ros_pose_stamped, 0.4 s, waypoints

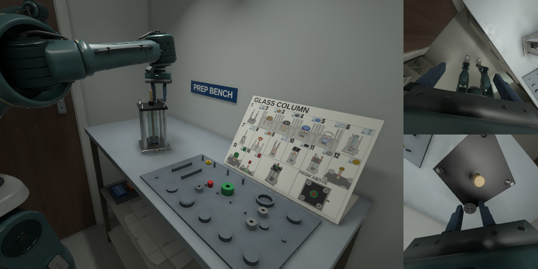R 577 -254 217, 0 0 -100, -25 97 0, 36. L 393 137 338, 0 0 -100, 0 -100 0, 110. Base. Camera -299 -676 412, 91 22 -36, 25 -97 3
right_pose: {position: {x: 0.5768, y: -0.2539, z: 0.2174}, orientation: {x: 0.125, y: -0.992, z: 0.002, w: 0.001}}
right_gripper: {position: 0.0357}
left_pose: {position: {x: 0.3931, y: 0.1374, z: 0.3384}, orientation: {x: 1.000, y: 0.001, z: 0.000, w: 0.000}}
left_gripper: {position: 0.1100}
base: {forward: 0.0000, left: 0.0000, turn_left: 0.000}

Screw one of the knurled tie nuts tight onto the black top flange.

right_pose: {position: {x: 0.5768, y: -0.2543, z: 0.2171}, orientation: {x: 0.553, y: -0.833, z: -0.001, w: 0.002}}
